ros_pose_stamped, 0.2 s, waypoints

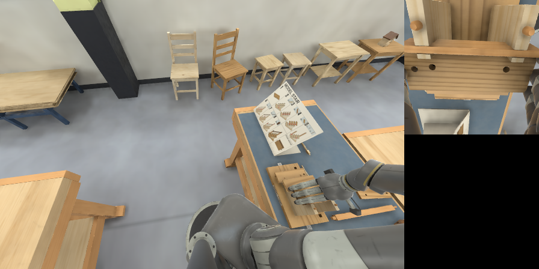R 422 -139 161, 0 3 -100, -73 68 2, 152, tips 0 -101 171, 30 94 176, 0 94 176, -30 94 176. Base. Camera -5 200 867, 42 33 -84, 62 -78 0
pose: {position: {x: 0.4215, y: -0.1386, z: 0.1611}, orientation: {x: -0.397, y: 0.918, z: 0.014, w: 0.003}}
gripper: {position: 0.1523}
thumb: {thumb_x: 0.0000, thumb_y: -0.1009, thumb_z: 0.1711}
index: {index_x: 0.0303, index_y: 0.0938, index_z: 0.1765}
middle: {middle_x: 0.0000, middle_y: 0.0941, middle_z: 0.1763}
ring: {ring_x: -0.0303, ring_y: 0.0940, ring_z: 0.1760}
base: {forward: 0.0000, left: 0.0000, turn_left: 0.000}

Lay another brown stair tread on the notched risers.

pose: {position: {x: 0.4204, y: -0.1386, z: 0.1602}, orientation: {x: -0.397, y: 0.918, z: 0.014, w: 0.003}}
thumb: {thumb_x: 0.0000, thumb_y: -0.0836, thumb_z: 0.1785}
index: {index_x: 0.0303, index_y: 0.0829, index_z: 0.1807}
middle: {middle_x: 0.0000, middle_y: 0.0849, middle_z: 0.1801}
ring: {ring_x: -0.0303, ring_y: 0.0850, ring_z: 0.1801}
base: {forward: 0.0002, left: 0.0000, turn_left: 0.000}
